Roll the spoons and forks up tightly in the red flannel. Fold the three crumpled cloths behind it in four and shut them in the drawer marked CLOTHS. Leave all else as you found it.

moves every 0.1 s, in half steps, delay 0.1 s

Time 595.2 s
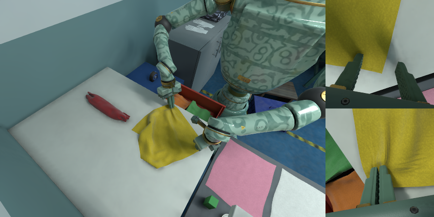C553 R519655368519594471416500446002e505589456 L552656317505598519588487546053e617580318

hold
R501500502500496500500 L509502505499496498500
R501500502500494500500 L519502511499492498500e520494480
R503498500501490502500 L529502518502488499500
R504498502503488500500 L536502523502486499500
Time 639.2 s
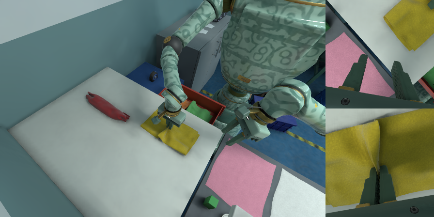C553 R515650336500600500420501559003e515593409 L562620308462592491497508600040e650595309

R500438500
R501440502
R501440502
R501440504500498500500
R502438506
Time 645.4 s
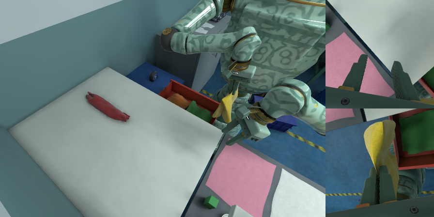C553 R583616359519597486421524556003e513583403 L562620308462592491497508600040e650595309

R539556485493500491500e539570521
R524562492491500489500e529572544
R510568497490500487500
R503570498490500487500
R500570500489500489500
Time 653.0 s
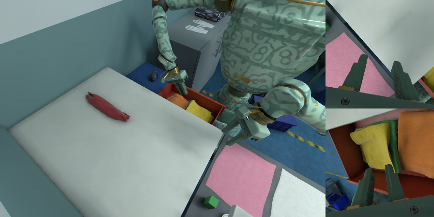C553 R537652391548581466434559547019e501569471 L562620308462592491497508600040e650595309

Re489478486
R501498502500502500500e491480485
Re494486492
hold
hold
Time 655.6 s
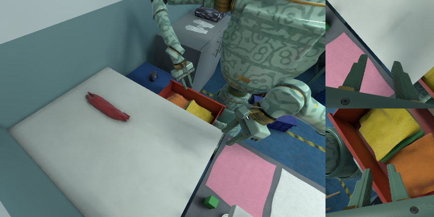C553 R544647400544587480420528447025e499562471 L562620308462592491497508600040e650595309

R534516550487466490500
R536520550487466490500
R539528551482470493500
R542534551478476497500
R539536543474486502500
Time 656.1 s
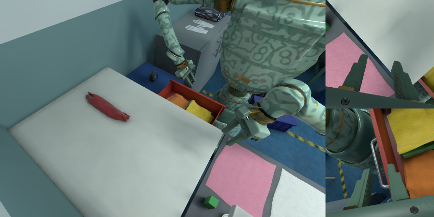C553 R553653413556581484442525422025e501563476 L562620308462592491497508600040e650595309

R531532534475496507500
R525524526479500506500
R519518518485502504500
R510510510491502502500
hold
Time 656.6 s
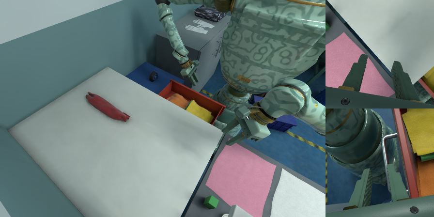C553 R561661422555579471446507416025e504565480 L562620308462592491497508600040e650595309

hold
hold
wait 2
R499500498
hold
R500500500
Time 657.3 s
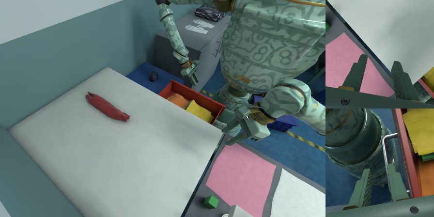C553 R561661422554578470446505416025e504565481 L562620308462592491497508600040e650595309

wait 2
R501510502499502508500
R500520500497504515500
R503526498493504521500
R503532498491504525500
R504538495491504527500
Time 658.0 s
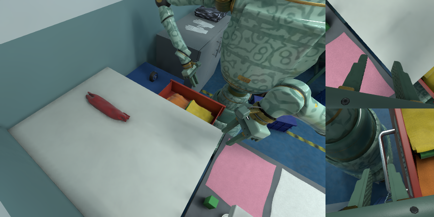C553 R561665422547582467444498417025e505568480 L562620308462592491497508600040e650595309

R505544491494504528500
R506546485497504525500
R508546484500502520500
R509542485504502515500
R509536485506502511500
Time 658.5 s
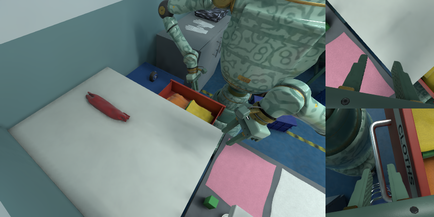C553 R563677419527588462443483419025e509581480 L562620308462592491497508600040e650595309

R509526488505502506500
R507518492505502504500
R504512495
hold
hold
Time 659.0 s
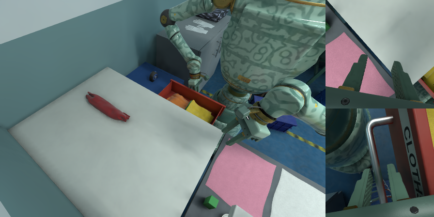C553 R565683416522591465443483420025e511589476 L562620308462592491497508600040e650595309

R501498502500500500475
hold
hold
hold
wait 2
R493498491498500501500
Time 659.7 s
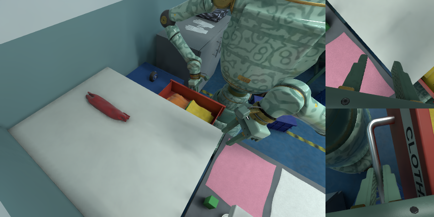C553 R565684416522591465443483420012e512589475 L562620308462592491497508600040e650595309

R487498480497500502500
R478498469494500505500
R472498461492500506500
R468500456489500509500
R468500456487500510500
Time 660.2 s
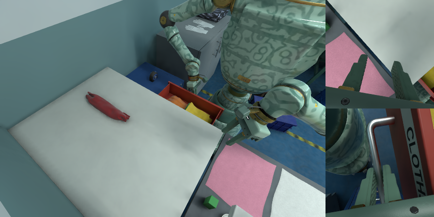C553 R561684410520591462444479420012e511590474 L562620308462592491497508600040e650595309

R470500458486500511500
R470498458484500512500
R470498458483500511500
R470498458483500511500
R470498458484500512500
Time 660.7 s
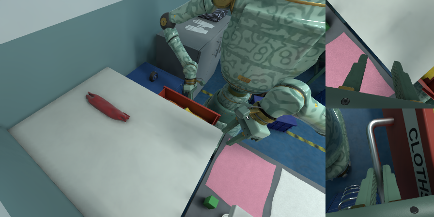C553 R553683398512586451446464424012e511591472 L562620308462592491497508600040e650595309

R470498458484500512500
R470498458484500512500
R471498459486500511500
R471498459487500510500
R471498459489500509500
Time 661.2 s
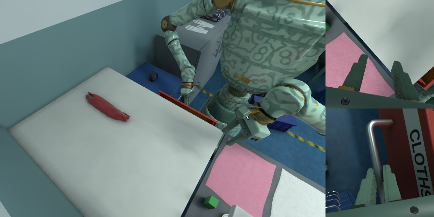C553 R545683388504580440450449430012e513595470 L562620308462592491497508600040e650595309

R471498459491500507500e498508481
R473498462491500507500e498506481
R476498466492500506500
R480498470494500505500
R484498477
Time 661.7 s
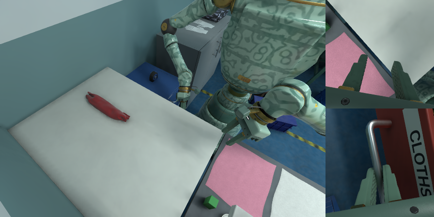C553 R538683378500575434453442434012e513597466 L562620308462592491497508600040e650595309

R489498486497500502500
R494498492
hold
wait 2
R499498498498500501515
hold
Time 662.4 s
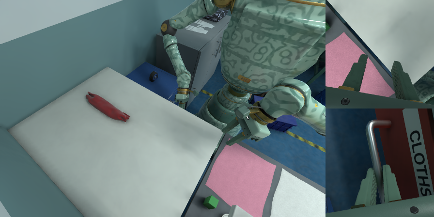C553 R536683375499574433454440435012e513597464 L562620308462592491497508600040e650595309

hold
hold
hold
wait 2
R501488514
R503472530502500499500
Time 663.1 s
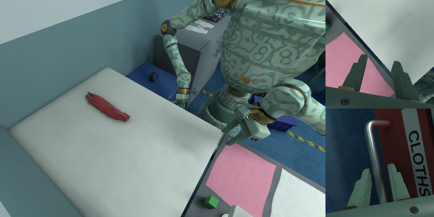C553 R536683375498574433454440435027e513598464 L562620308462592491497508600040e650595309

R502454542503500498500
R502440544506500495506
R499432538514502489500
R499430531523504484506
R497430522527504482500
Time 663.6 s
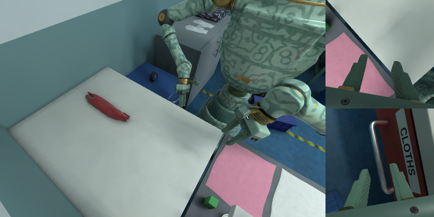C553 R536670385501578437451445432033e508586472 L562620308462592491497508600040e650595309

R496430518528506481509
R494426512527508482500
R492422509525510483510
R488420504523512484500
R486422498523516487508
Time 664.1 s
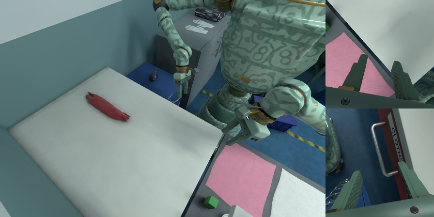C553 R534651389511589456440471426058e501570473 L562620308462592491497508600040e650595309

R488430494520516490500
R487440493515514491504
R489454493512512493500
R491468495509508495500
R496482495
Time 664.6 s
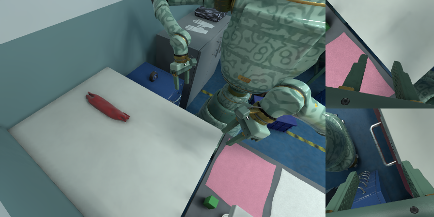C553 R531634388514594469428488431070e499563471 L562620308462592491497508600040e650595309

R499494498500502500500
hold
R500500500500500500500
hold
hold
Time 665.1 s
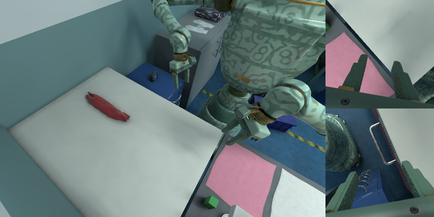C553 R530632388514594471427490432070e499563471 L562620308462592491497508600040e650595309

hold
hold
hold
hold
hold
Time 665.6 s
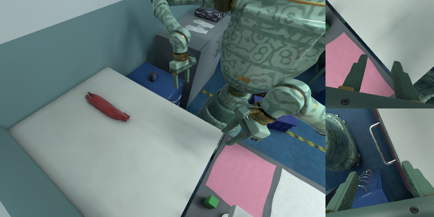C553 R530632388514595471427490432070e499563471 L562620308462592491497508600040e650595309

hold
hold
hold
hold
hold
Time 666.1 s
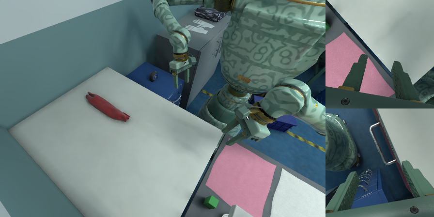C553 R530632388514595471427490432070e499563471 L562620308462592491497508600040e650595309

done
